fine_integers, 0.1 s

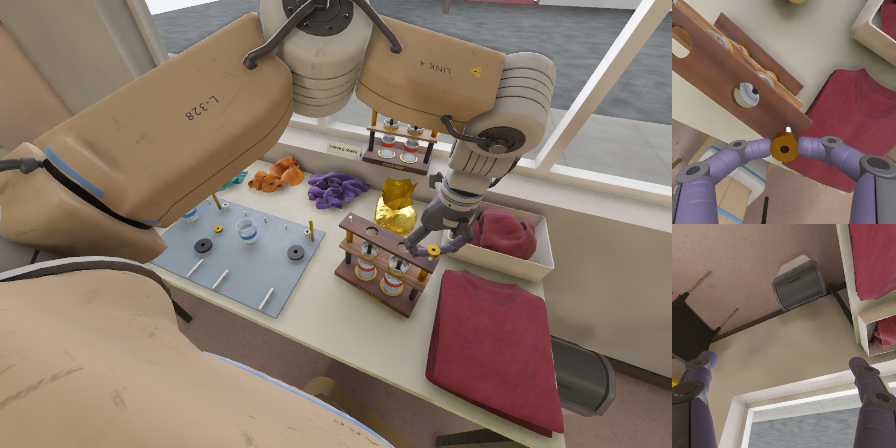R 461 -432 370, 40 -10 -91, 26 97 0, 126, tips 0 -74 146, 0 74 147. L 436 63 214, 0 0 -100, 70 -71 0, 18, tips 0 18 130, 0 -17 130. Base. Head 36 48. Camera 91 44 627, 54 39 -74, 59 -81 0
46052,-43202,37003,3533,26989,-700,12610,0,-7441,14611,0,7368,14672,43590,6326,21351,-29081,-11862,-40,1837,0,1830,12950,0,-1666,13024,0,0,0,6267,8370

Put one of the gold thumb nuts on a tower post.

46036,-43168,37025,3525,26985,-720,12610,0,-7436,14613,0,7360,14675,43900,6097,20673,-29096,-11858,-69,356,0,1077,12596,0,-371,12391,-1,-15,-2,6256,8370
